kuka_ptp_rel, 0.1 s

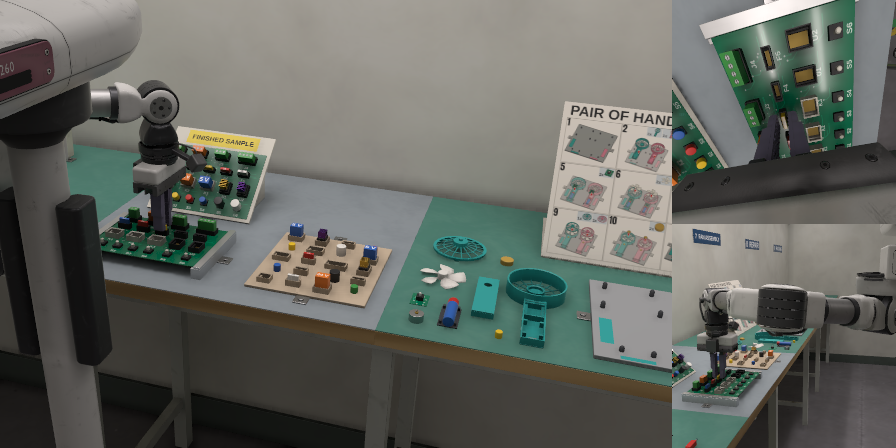R joints -59 98 91 112 83 87 40, 699 25 848, 0 1 -100, -100 4 0, 13. Torso joints 561. Camera -449 -550 1427, 89 19 -41, 23 -97 5

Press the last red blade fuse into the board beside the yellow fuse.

PTP_REL {A1 -0.03, A2 0.31, A3 -0.43, A4 -0.06, A5 -0.45, A6 0.29, A7 0.05}
GRIP(18.8)
